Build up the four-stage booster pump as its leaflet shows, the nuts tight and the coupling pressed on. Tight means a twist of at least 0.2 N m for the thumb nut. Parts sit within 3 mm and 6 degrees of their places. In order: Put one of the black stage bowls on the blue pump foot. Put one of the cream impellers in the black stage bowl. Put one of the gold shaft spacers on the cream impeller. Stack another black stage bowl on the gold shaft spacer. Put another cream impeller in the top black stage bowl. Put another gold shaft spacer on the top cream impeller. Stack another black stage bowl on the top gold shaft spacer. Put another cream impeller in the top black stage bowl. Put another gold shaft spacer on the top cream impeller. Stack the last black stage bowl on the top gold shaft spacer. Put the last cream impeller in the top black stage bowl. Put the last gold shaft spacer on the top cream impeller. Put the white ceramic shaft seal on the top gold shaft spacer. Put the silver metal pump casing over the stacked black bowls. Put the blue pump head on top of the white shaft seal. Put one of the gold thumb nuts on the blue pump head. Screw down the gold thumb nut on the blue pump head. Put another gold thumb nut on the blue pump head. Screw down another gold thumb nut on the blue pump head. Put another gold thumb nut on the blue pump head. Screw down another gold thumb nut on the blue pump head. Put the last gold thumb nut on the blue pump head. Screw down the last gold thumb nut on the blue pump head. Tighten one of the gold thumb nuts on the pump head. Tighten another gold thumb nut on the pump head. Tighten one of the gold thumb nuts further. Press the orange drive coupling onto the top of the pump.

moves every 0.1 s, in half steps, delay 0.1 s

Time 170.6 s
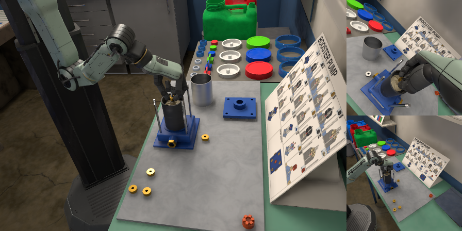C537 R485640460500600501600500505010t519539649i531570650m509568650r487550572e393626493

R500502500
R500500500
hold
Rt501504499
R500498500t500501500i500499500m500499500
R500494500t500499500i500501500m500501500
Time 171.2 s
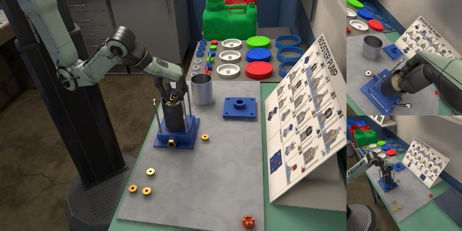C537 R485641460500600500600500505011t520539649i531570650m509567650r487550572e392627493

R500480500
R501464502i500501500m500501500
R501446516t500499500i500501500m500502500
R503440537t500497500i500503500m500504500
R505470565500502500500t500494500i500507500m500509500r500499502
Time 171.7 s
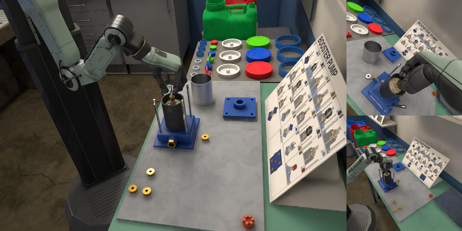C537 R485631463500600500600500505014t520537649i531571650m509570650r487550572e396626492

R507510586500504500500t500493500i500509500m500510500r500499505
R504548582t500496500r500499506
R503576564500502500500t500499500
R501592546r500499503
R502598535502502499500
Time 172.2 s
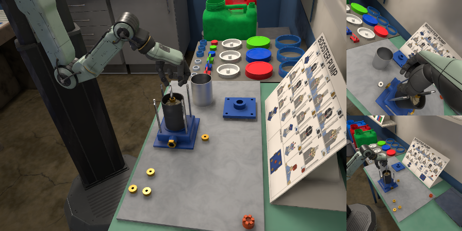C537 R486641482500600499600501502030t519531649i531581650m509580650r487549578e388627498

R503592530502504499500r500500501
R502584529499504498500
R501570523
R498558515501502498500
R500540506501504498500
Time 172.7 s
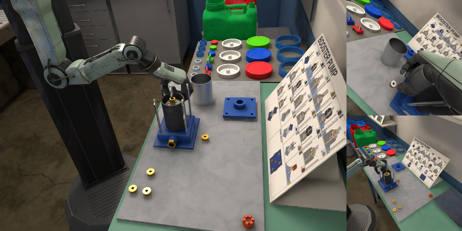C537 R487663490499600500600501500030t519531649i531581650m509580650r487548580e376627502

R499526502
R500512500
R500504500500500500500
hold
hold
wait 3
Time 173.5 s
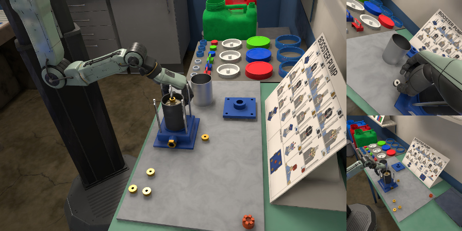C537 R487668491500600500600500498030t519531649i531581650m509580650r487548580e374627502

R500516500
R500532500
R499538498
R499536498
R500530500
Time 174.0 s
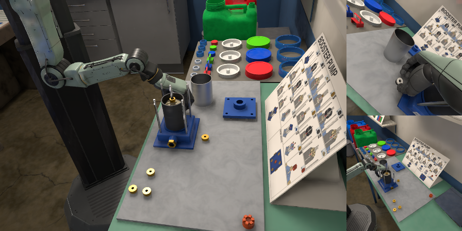C537 R487675490500600500600500498030t519531649i531581650m509580650r487548580e373627502

R500522500
R498514501
R498510501
hold
hold
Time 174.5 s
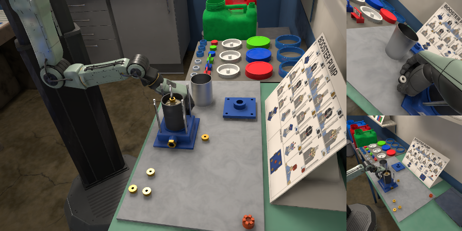C537 R487679491500600500600500498030t519531649i531581650m509580650r487548580e372627502

Rt500505500i499496500m500496500
R500502500t500507500i499494500m500495500
Ri500494500m500495500
Rt500509499i500494500m500494500
R502502499t500506499i500499500m499499500
Rt501510498i500497499m499497499r500500498
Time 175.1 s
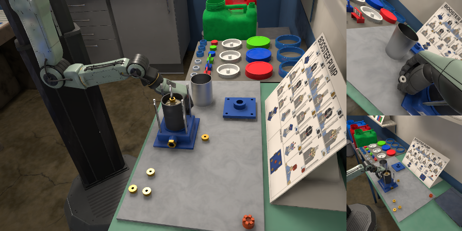C537 R487679491500600500600500498020t519534650i531574650m509574650r487548580e372627502

Rt501510497i499496498m499497498r500500496
hold
R500498500r500500496
R500486500r500500497
R500470500r500500497
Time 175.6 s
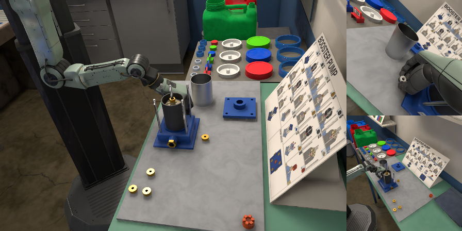C537 R487679490500600500600500498016t520538649i530573650m508573649r487549575e372627502

R500448500r500501497
R499428498
R500412494t500506499i500496499r500501497
R500404487
R500404481501502502500
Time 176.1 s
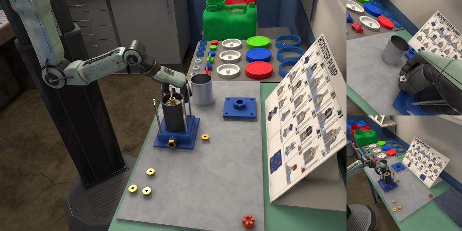C537 R487663490501600500600499498015t520539648i531573650m507573649r487550571e374627502

R498404473
R497404470
R498406465
R497410457
R497420449
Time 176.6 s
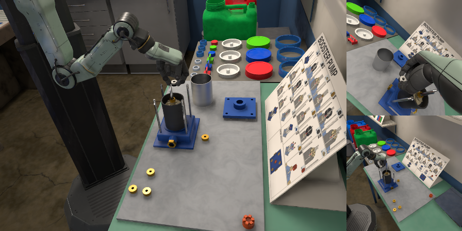C537 R486639484501600500600499497015t520539649i531573650m507573649r487550569e387627499

R496442439
R493466431
R493484437
R495494449500502500500
R497498463
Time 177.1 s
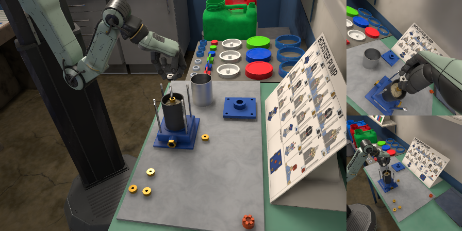C537 R484623466500600500600500498015t520539649i531573650m507573649r487550569e400625491

R497500476498502501500
R499500490
Rt499506498m501497499r500501500
hold
hold
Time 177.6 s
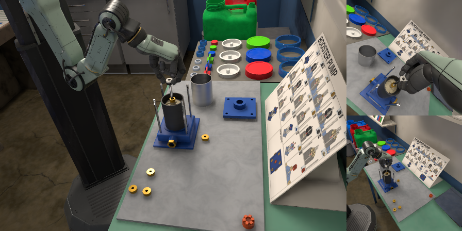C537 R484623461500600500600500496015t520539649i531573650m508573649r487550569e401625489

hold
hold
hold
R500508500
R498514501
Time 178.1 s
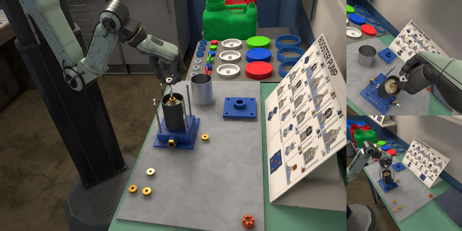C537 R484623461500600500600500496015t519539649i531573650m508573649r487551569e401625489

R498516501
R500518500
R500524500
R500530500
R500538500
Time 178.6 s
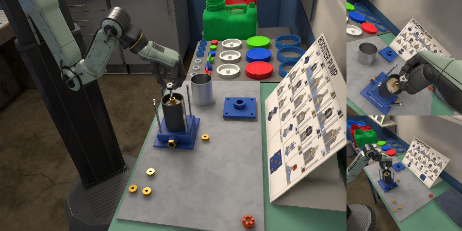C537 R484629461500600500600500496015t519539648i531573650m508573649r487551569e397626491

R498544501
R498538501
R500524500
R500512500
hold
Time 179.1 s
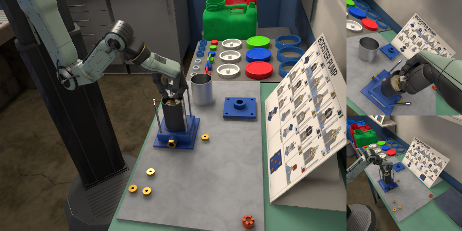C537 R484638461500600500600500496015t519539648i531573649m509573649r487551569e392627494

hold
hold
Rt501503500i499498500m500498500
R500494500t500499500i500499500m500499500
R500482500i500501500m500501500
R501470504
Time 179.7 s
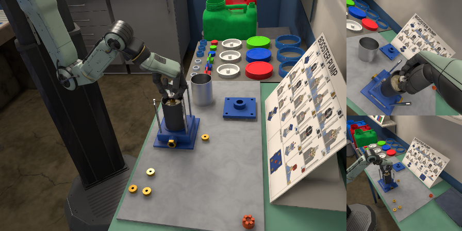C537 R484637461500600500600500496017t519537649i531573650m509573650r487551569e392627494

R510458518t500500499i500502500m500502500
R521454535500502500500t500499500
R535472558500504500500t500495500i500505500m500505500
R544496574501504502500t500492500i500508500m500508500r500498505
R547512580500506500500t501490500i500511500m500511500r500498507
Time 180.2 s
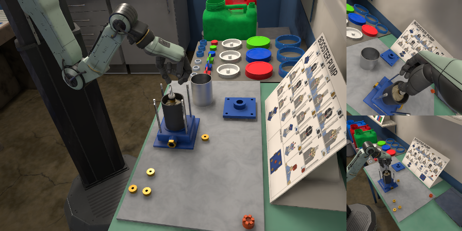C537 R490628471500600500600500494025t519534649i531577650m509578650r487551569e398626493

R547522580502506499500t501489500i500512500m500511500r500498507
R545532578502506499500t501489500i500512500m500511500r500500505
R542536577499506498500t500489500i500511500m500511500r500500503
R542536575499504498500t500489500i500511500m500511500r500500502
R541536573502504499500t500489500i500511500m500511500
